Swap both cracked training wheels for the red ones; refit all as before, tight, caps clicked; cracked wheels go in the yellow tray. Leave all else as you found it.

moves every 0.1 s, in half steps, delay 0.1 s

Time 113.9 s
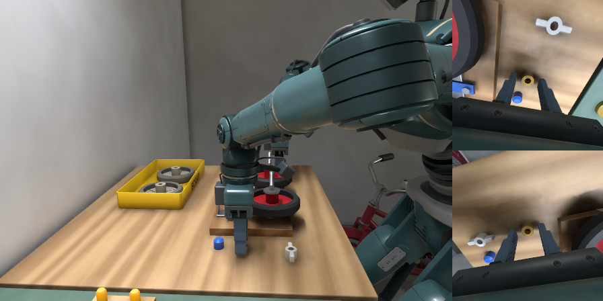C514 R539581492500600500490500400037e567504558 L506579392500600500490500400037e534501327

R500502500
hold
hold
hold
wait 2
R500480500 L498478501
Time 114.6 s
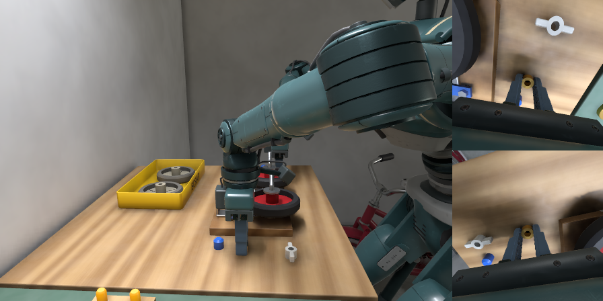C514 R539582491500600500490500400021e566505558 L507580392500600500490500400021e534501327

R500456500 L500454500
R500432500 L500428500
R502414499 L500410500
R500406497 L502404503
R500408493e502456496 L507404510
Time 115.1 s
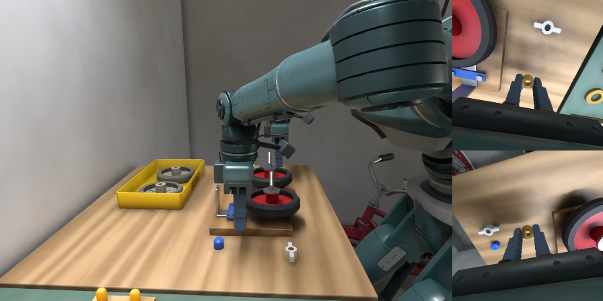C514 R539567491499600500490500400021e569499559 L506566392500600500490500400021e536495325

R494414477 L515412524e501456509
R485422459 L526424543
R477442440 L537446562500500500500
R471464425 L545468573
R468482417 L550484580
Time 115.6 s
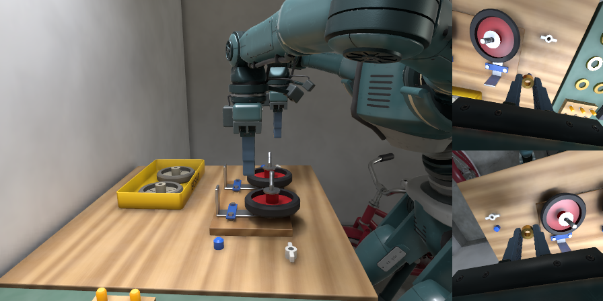C514 R536546483500600501490501401021e561488553 L512544401500600500490500401021e535484330

R469494416 L550496580e467478563
R474498430 L541502567e474482556
R481500450 L529500548e482488543
R491500474 L516500526
hold
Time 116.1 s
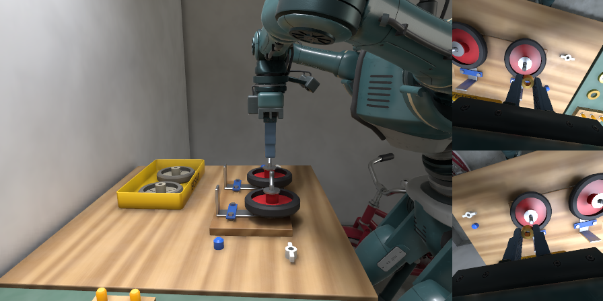C514 R529543463500600501490501401021e545484536 L524542419500600500490500400021e527479345

L500500500
hold
R498504501 L500502500
R498516501 L499516498
R500530500 L500530497
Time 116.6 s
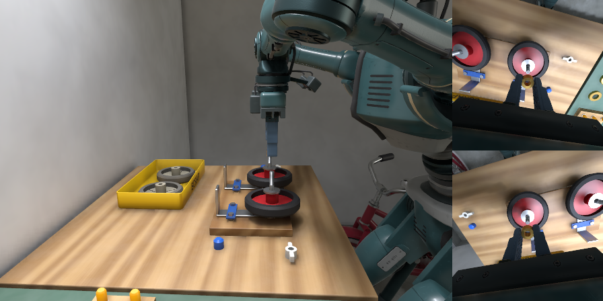C514 R528544462500600500490500400021e544484536 L524542420500600500490500400021e526479346

R500536500 L499536498
R500534500 L500534500
R500528500 L500528500
R500518500 L500518500
R500508500 L500508500
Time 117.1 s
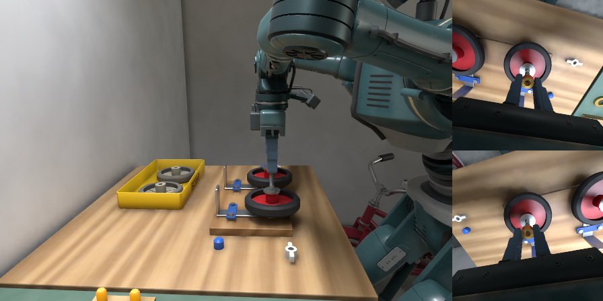C514 R528552463500600500490500401021e543488536 L524551420500600500490500400021e525484346

hold
hold
R500524500e498506501 L500524500
R500546500e495514496 L500546500
R500546500 L500546500
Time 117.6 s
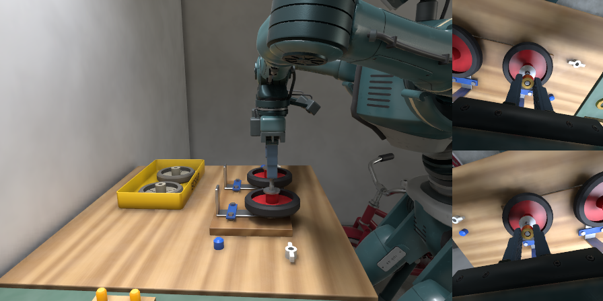C514 R528557463500600500490500400021e543489535 L525555420500600500490500400021e524485346

R500532500498500501519 L500532500500500500519
R500516500 L500516500
L500504500
R500498500 L500498500
R500492500 L500494500
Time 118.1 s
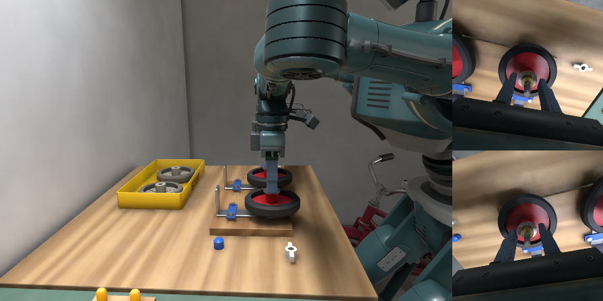C514 R528562462499600500490500400040e542493535 L524561420500600500490500400040e523489347

R500474500 L500482500
R501454502500500500526 L500466500e506476498
R502438503 L500448500
R504434512 L500436497500500500526
R510454542 L503446483
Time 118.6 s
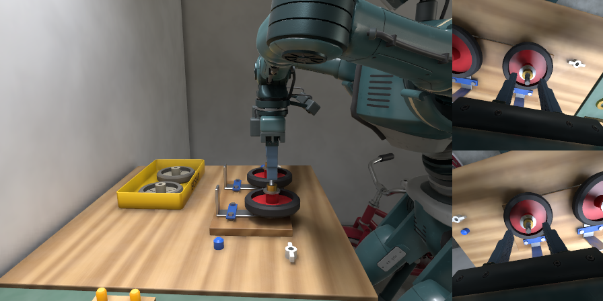C514 R529551463499600500490500400059e544488536 L524552420500600500490500401040e524485347

R518476573 L505466462
R523492590 L508484443
R525498596e585514574 L509494427
R526500597502500499500e592514567 L510502419
R526502597e598520560 L509508417
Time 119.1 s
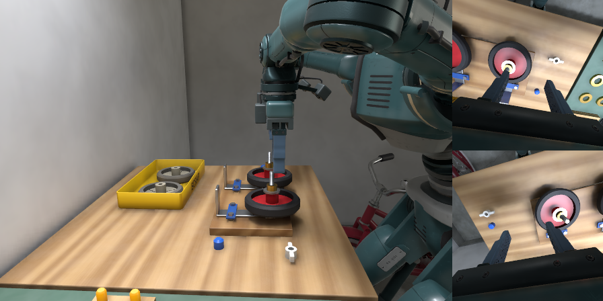C514 R534546485499600499490499400066e560488553 L526545406500600500490500401066e532483334

R524506598 L508520423
R523516594 L508534433e553526440
R521540584 L506554447e540528459
R516564567 L503570463
R509582543 L503578480
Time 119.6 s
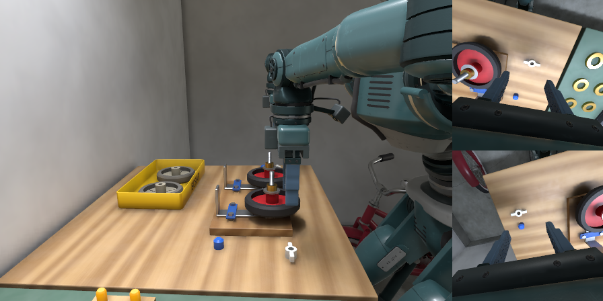C514 R540553510499600500490499400066e588496566 L528555388500600500490500401066e547490316

R504590522 L501578492
R500580507 L499562498
R500558503 L500542500
R500530500 L500520500
hold
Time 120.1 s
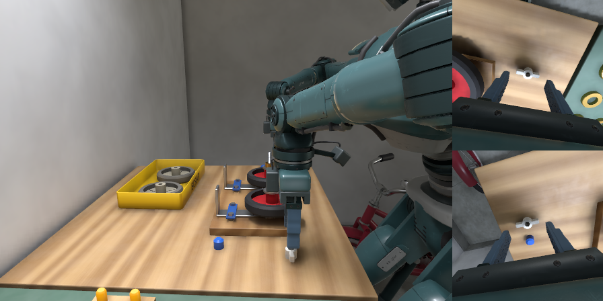C514 R541572514500600500490500400066e593503567 L529572386500600500490500401066e546498315

L500500500
R500500500
R500502500 L500502500
R500518500500502500500 L500518500500498500500
R501534502500504500500 L500534500500496500500
R501540502 L502540499500496500500e492510506
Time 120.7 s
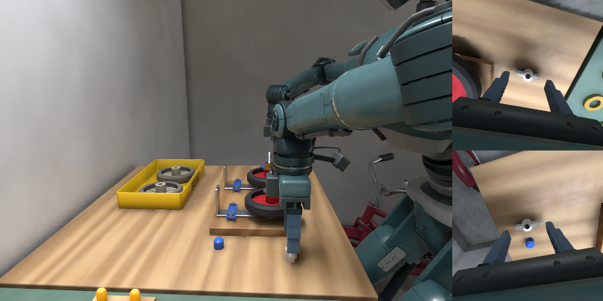C514 R541575514499600500489500401066e592503567 L529574386500600500491500400066e546499316

R500536500500502500460 L500536500500498500460
R500522500500502500460 L500522500500500500460
R500510500500500500460 L500508500500500500460
R500502500500500500460 L500502500500500500460
R500502500500500500490 L500500500500500500490
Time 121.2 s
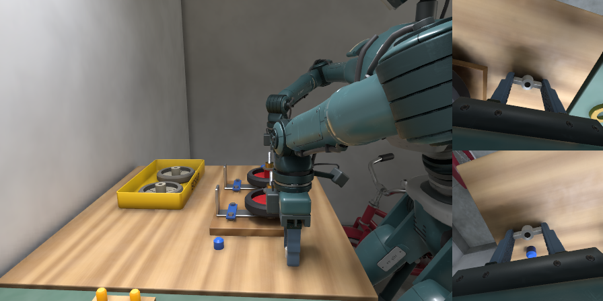C514 R541582514500600500488500401049e590504567 L529581386500600500493500400049e544501317

R500502500500500500490 L500500500500500500490
R500502500500500500490 L500500500500500500490
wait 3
R500476500 L500484500
R500446500 L500464500
R502418499 L500440500
R500402497 L500422500
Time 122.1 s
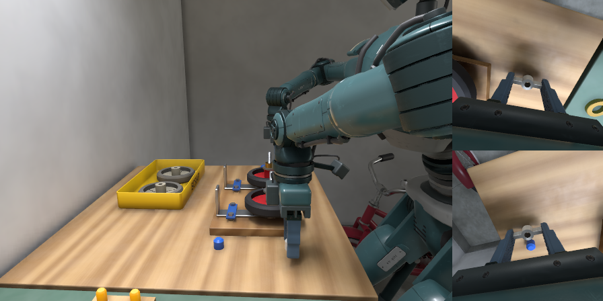C514 R541574514499600500488500401049e592503567 L529575386500600500492500400049e545500316

R499396491 L498414501
R496398481499498498500e484472494 L501416504
R490412455e452462488 L499418516e495460511
R481432430500496500500e420458478 L495422528500498500500e484456522
R476460412500494500500e401458465 L492436547e465458537
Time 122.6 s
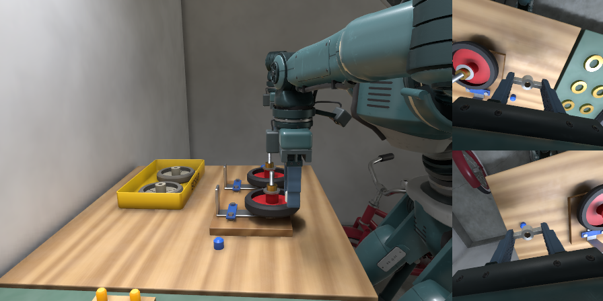C514 R539548507500600500489500401049e589497566 L528552388500600500492500400049e548491315

R475482400e394462453 L492454565500498500500e451462555
R474494398500496500500 L491472576500496500500e445466567
R472498397498494501500 L490486581e445474574
R474500395497494500500 L489494584502496499500e447482580
R475502400497494500500 L491500583e455486577
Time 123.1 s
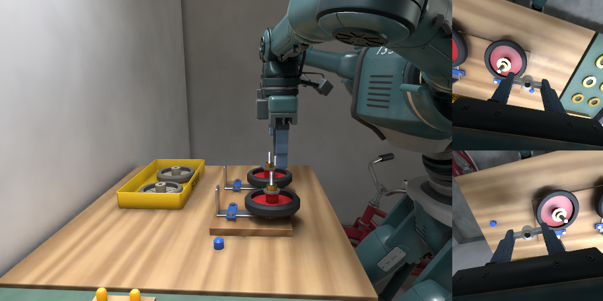C514 R533544479500600500494500400049e560486552 L526543407500600499495499400049e535481331

R478502415498496501500 L492502567501498502500
R483500436 L494500544501498502500
R491500467 L498500521
R497500490500498500500
hold
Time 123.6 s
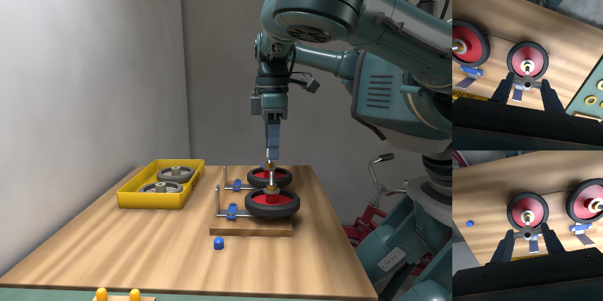C514 R528544462500600500496500400049e545484536 L524543420500600500497500400049e527479346

L500500500
R500502500 L500502500
R498516501 L500514500
R498528501 L500528500
R500534500 L500534500
R500534500 L500534500
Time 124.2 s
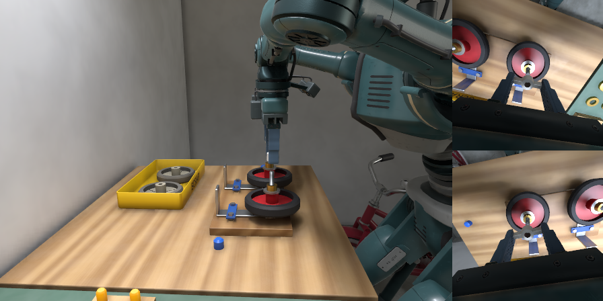C514 R528547463500600500497500400049e544485536 L524546420500600500497500400049e526480346

R500526500 L500526500
R500518500 L500518500
hold
hold
R500500500
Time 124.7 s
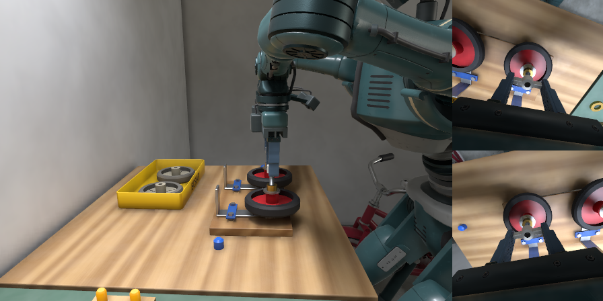C514 R528553462500600500497500400049e543488536 L525552420500600500497500400049e525483347

hold
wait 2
R500512500 L500512500
R500524500 L500524500
R500524500 L500524500
R500516500500500500517 L500518500500500500517
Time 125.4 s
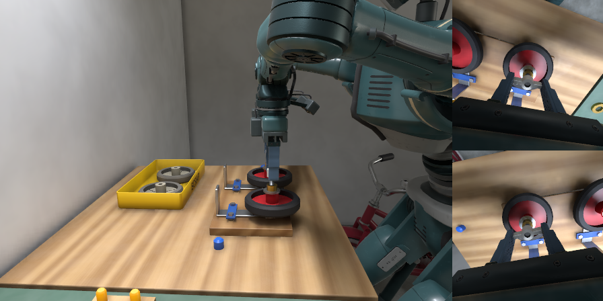C514 R528556462500600500497500400049e543490535 L525554420500600500497500400049e524485347

hold
L500500500
R500498500 L500496500
R503498500 L497496500
R515500504 L482500496
